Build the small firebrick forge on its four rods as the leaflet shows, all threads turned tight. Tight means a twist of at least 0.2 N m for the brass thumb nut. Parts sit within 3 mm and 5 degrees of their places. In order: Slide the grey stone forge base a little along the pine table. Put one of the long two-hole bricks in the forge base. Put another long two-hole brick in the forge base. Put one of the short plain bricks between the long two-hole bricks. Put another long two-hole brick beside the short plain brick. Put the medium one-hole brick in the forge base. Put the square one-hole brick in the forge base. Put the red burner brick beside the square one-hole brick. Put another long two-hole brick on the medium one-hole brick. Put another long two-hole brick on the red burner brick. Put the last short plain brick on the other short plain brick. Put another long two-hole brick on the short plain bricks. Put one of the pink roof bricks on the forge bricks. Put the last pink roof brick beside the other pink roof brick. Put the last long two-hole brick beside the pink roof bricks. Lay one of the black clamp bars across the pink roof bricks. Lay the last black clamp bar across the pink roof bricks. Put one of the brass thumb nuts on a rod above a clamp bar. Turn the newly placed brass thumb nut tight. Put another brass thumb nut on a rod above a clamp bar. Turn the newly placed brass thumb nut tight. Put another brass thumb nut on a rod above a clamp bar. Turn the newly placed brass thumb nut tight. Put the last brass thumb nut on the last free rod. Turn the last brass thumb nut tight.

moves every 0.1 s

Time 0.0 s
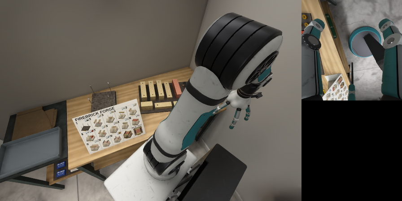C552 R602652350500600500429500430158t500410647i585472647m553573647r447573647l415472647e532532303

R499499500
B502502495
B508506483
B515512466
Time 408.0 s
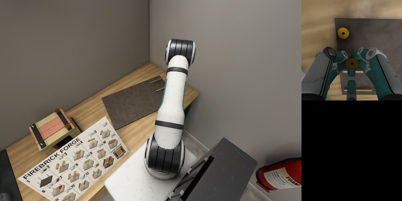C552 R540703437500600500409500541020t500482646i518494646m511515646r489515646l483495646e524570361

R456479473500478500500i486507492r510489492l513503493
R454487471500476500500
R453489471499476500500
R452490470499476500500
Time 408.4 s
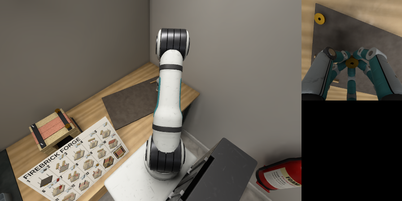C552 R522695426500600500400500510020t500482646i518494646m511515646r489515646l483495646e514558354

R452490471500476501500
R453490470500476501500
R453490470500476500500
R453490470499476500500
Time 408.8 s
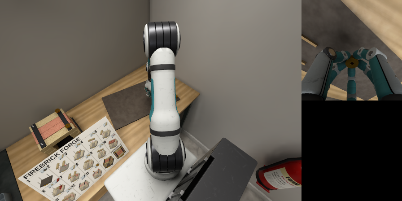C552 R499690413501600501405501470020t500482646i518494646m511515646r489515646l483495646e504550346

R453490471499476501500
R453490471500476501500
R453490471500476500500
R453490471499476500500
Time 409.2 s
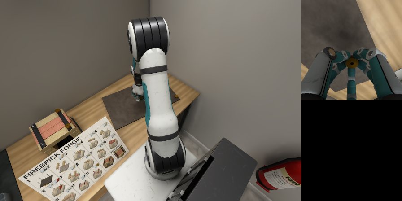C552 R478686401501600501422501438020t500482646i518494646m511515646r489515646l483495646e495545338

R453490471499476501500
R453490471500476501500
R453490471500476501500i487508492m490487491l512504493
R453490471500476501500
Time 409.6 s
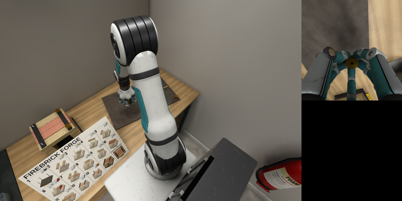C552 R458683388500600501449501414020t500482646i518494646m511515646r489515646l483495646e487542330

R454491472499476500500
R454491472499477500500
R453490472500477501500
R453490471500476501500
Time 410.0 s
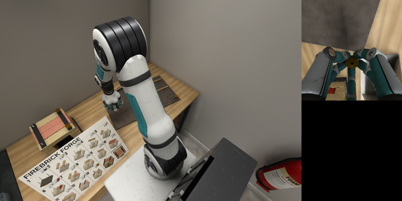C552 R437679376501600500481501402020t500482646i518494646m510515646r489515646l483495645e480541323

R454490471499476501500
R454491472499476501500
R454490473500476501500m491487491r511489492
R454490472500476500500
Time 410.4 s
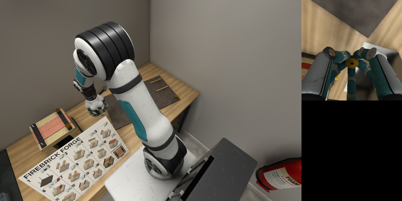C552 R419676366500600500513500401020t500482646i518494646m510515646r489515646l483495645e473541318

R454490471499476500500
R454490472499476501500
R454490472499476501500
R454490472500476501500
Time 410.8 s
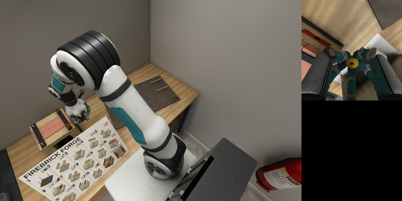C552 R396671352501600500551500414020t500482646i518494646m511515646r489515646l483495645e465544313

R454491472500476501500
R454490472500477501500
R456490473499478500500
R463492477499481500500
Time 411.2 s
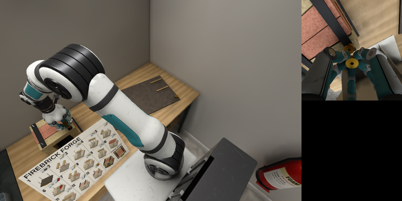C552 R376667341501600500577500437020t500482646i518494646m511515646r489515646l483495645e456549309

R473494483500485501500
R486495491500492501500
Rm491486491r512490492l511504494
hold
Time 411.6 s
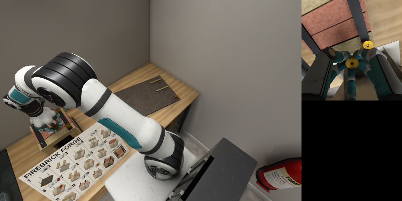C552 R369666336501600500585500448020t500482646i518494646m511515646r489515646l483495645e452552307

hold
hold
hold
R502499501
R503499501
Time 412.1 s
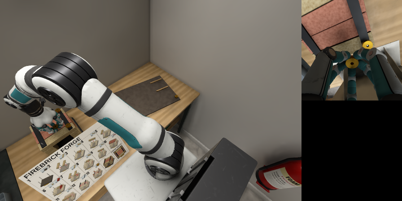C552 R369666336500600500585500448020t500482645i518494646m511515646r489515646l483495645e452552307

hold
hold
hold
B500504500
B500515500
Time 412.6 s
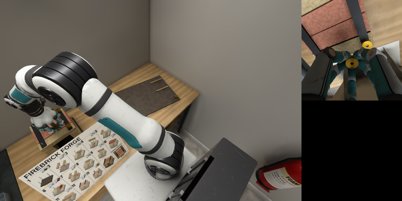C552 R369666336500600500585500448020t500482645i518494646m511515646r489515646l483495645e452552307

B500529500
B500541501
Rm490486490r511489491l511502494 B500546501
B500544501
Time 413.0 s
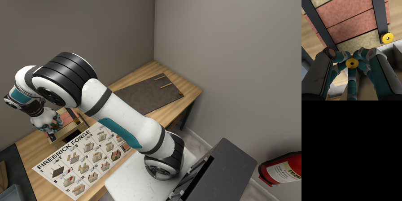C552 R369666336500600500585500448020t500482646i518494646m511515646r489515646l483495645e452552307

R502499501 B500535500
B500520500
hold
hold
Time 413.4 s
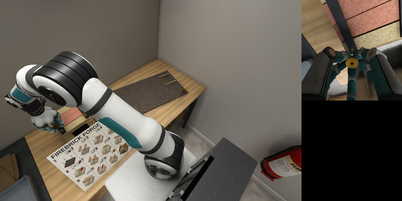C552 R370666337500600500585500448020t500482646i518494646m511515646r489515645l483494645e454552309

hold
hold
hold
hold
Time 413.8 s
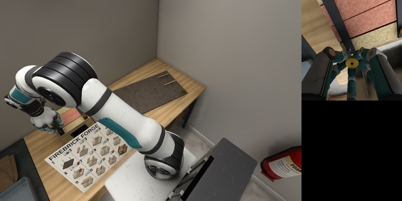C552 R369666336500600500585500448020t500482646i518494646m511515646r489515645l483494645e452552307

hold
hold
R500505500
R499511500t499509495l510503495
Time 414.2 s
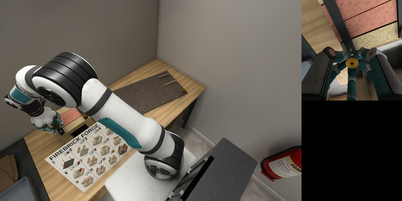C552 R369666336500600500585500448020t500482646i518494646m511515646r489515645l483494645e452552308

R500514499
R501512500
R502506500
R502501500
